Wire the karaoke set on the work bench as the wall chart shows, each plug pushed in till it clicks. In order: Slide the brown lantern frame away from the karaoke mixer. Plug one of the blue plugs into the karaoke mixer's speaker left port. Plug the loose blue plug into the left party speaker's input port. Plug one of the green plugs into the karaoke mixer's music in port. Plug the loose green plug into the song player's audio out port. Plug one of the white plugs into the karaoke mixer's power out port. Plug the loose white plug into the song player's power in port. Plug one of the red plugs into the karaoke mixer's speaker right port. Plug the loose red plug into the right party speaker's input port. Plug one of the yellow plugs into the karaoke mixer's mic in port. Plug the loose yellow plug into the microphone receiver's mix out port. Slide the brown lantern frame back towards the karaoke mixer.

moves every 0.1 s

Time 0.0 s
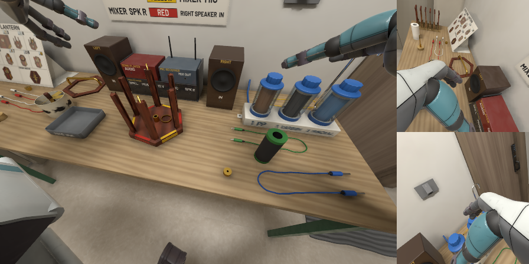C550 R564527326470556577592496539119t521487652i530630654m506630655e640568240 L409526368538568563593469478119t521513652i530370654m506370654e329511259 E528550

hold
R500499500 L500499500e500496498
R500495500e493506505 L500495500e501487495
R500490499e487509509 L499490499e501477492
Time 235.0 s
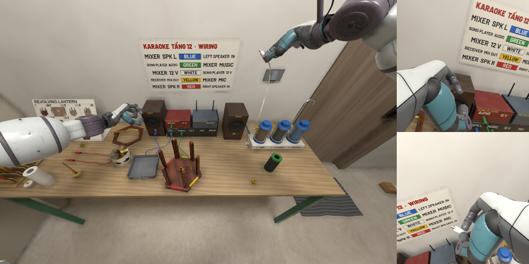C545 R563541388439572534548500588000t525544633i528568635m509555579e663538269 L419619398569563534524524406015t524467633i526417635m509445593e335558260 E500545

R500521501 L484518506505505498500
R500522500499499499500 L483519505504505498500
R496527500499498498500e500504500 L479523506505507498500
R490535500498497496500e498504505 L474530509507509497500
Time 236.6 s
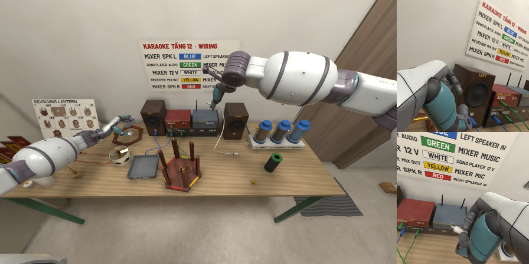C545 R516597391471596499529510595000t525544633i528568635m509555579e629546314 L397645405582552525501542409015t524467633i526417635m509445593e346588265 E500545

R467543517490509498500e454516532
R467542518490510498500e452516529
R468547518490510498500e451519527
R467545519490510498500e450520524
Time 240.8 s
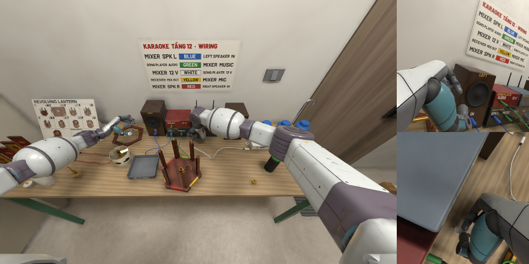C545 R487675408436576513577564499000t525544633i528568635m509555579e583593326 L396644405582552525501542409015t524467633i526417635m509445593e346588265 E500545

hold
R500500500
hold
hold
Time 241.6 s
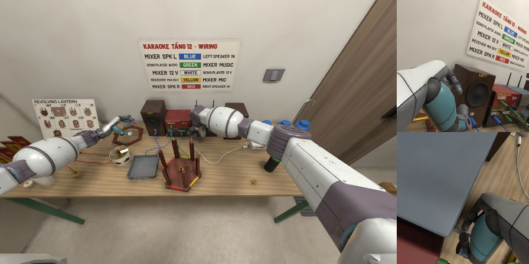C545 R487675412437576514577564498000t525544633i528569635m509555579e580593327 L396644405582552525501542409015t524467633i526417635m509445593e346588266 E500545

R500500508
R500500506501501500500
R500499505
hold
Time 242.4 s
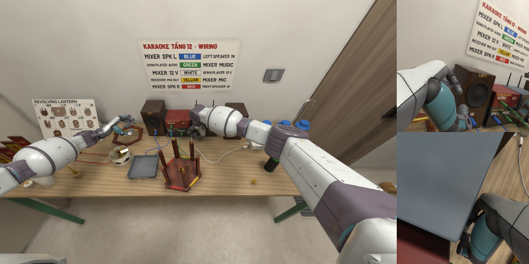C545 R487675414437576515577564497000t524544633i527569635m509555579e579593327 L396644405582552525501542409015t524467633i526417635m509445593e346588266 E500545

R500499509
R499499512
R499500512
R499500510
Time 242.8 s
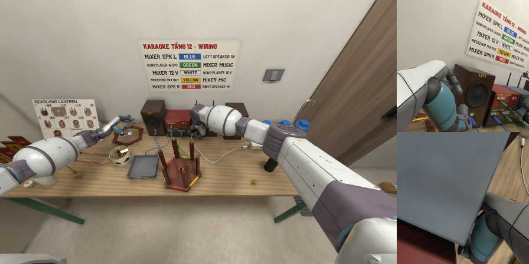C545 R487676416437576515577564497000t521545633i527569635m509555579e577593328 L396644405582552525501542409015t524467633i526417635m509445593e346588266 E500545

Rt505514492i503486491
hold
R500499507
hold
R500499508
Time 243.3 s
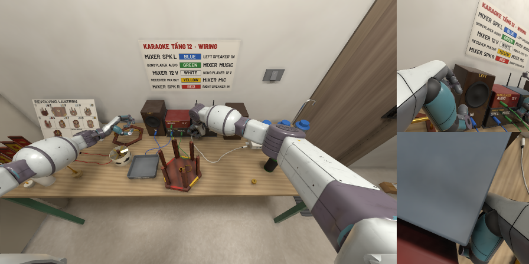C545 R487676417437576515577564497000t520545632i527570636m509555579e577593328 L396644405582552525501542409015t524467633i526417635m509445593e346588266 E500545

R500499510
hold
R500499510
hold
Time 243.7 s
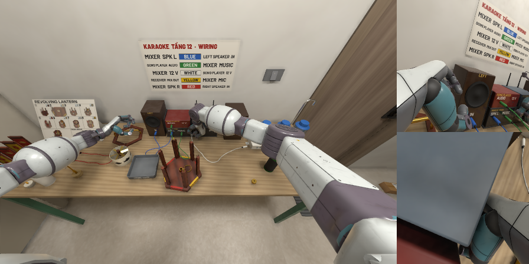C545 R487676417437576515577564497000t520546632i527570636m509555579e576593328 L396644405582552525501542409015t524467633i526417635m509445593e346588266 E500545

hold
hold
R500499506
R500499504t505510495i502488493
R500499502500500500500t505507497i502490495
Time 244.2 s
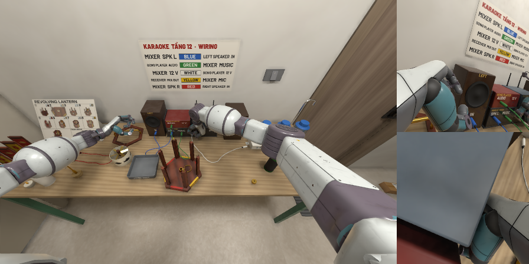C545 R487676417437576515577564497000t521545632i527570636m509555579e576593328 L396644405582552525501542409015t524467633i526417635m509445593e346588266 E500545

R499499501t505505498i502492496
R499499500t504504498i501493496
R499499499t503504498i501494497
R499499499t502503498i501495497
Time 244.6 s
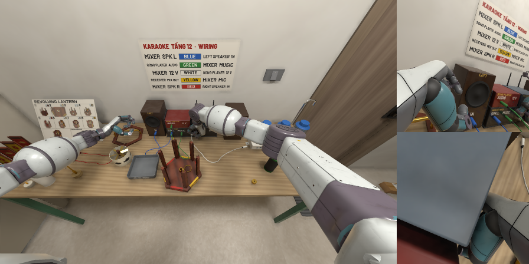C545 R487675416437576516577564497000t523544632i527570636m509555579e577593327 L396645405582552525501542409015t524467633i526417635m509445593e346588266 E500545

Rt502503499
Ri501496498
Rt501503499
hold
Rt500501499i500498499
Rt500500499i500499500
Rt500499500i500501500
hold
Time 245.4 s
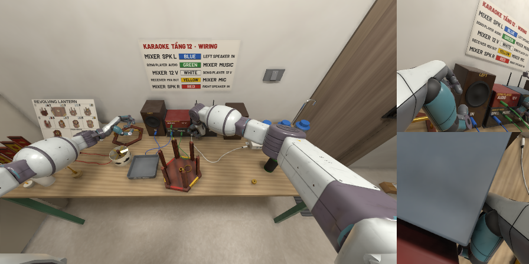C545 R487675416437576515577564497000t523543632i527571636m509555579e577593327 L396645405582552525501542409015t524467633i526417635m509445593e346588266 E500545

Rt500499500i500501499
Rt500498500i500501499
Rt500495500i499505499m500500501
R500500500t501491501i499511500m500499506
Rt501491501i498512500m500500507
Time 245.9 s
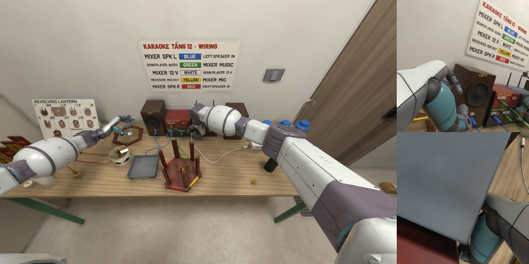C545 R487675416437576515577564497010t523537633i527580635m509555582e577593327 L396645405582552525501542409015t524467633i526417635m509445593e346588266 E500545

Rt501495501i499506500m500500507
Rm500500507
Rm500499506
Rm500500505
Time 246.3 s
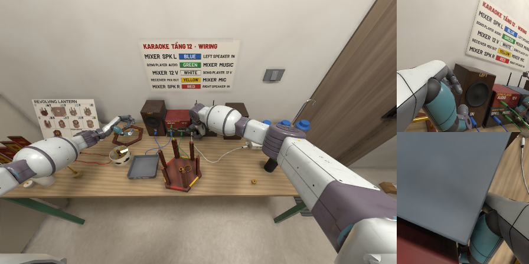C545 R487675416437576515577564497015t524534633i526583635m509554591e577593327 L396645405582552525501542409015t524467633i526417635m509445593e346588266 E500545

hold
R503496498
R508490495e513493500
R512486489e522492499
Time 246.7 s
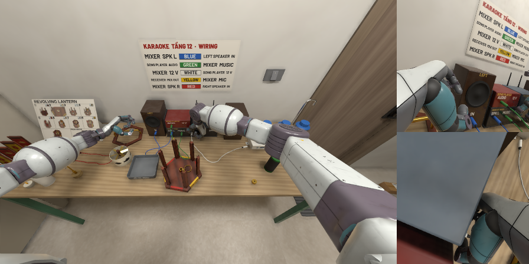C545 R489673415437576516577564497015t524533633i526583635m509555593e579592327 L396645405582552525501542409015t524467633i526417635m509445593e346588266 E500545

R512485479e528494495
R510490470e529499492
R507491467e528500491
R505493469e523500491
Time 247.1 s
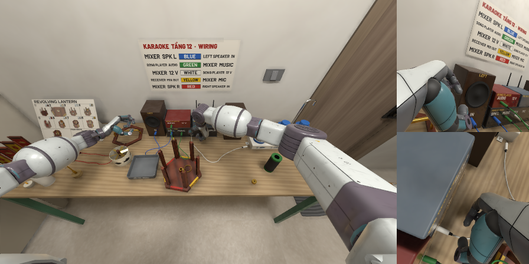C545 R492668403437576516577564497015t524533633i526583635m509555593e591590325 L396644405582552525501542409015t524467633i526417635m509445593e346588266 E500545

R503497473e517501493
R501497484
R501499493
hold
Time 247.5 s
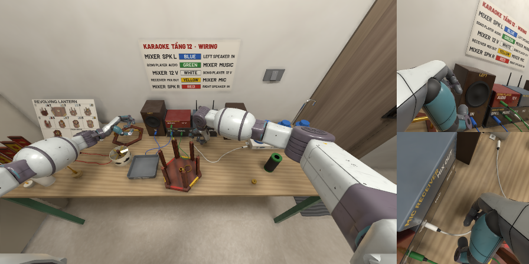C545 R493668397437576516577564497015t524533633i526583635m509555593e596591322 L396645405582552525501542409015t524467633i526417635m509445593e346588266 E500545

hold
hold
R507490498502498499500 L500488500
R515480496504496497500 L500475500
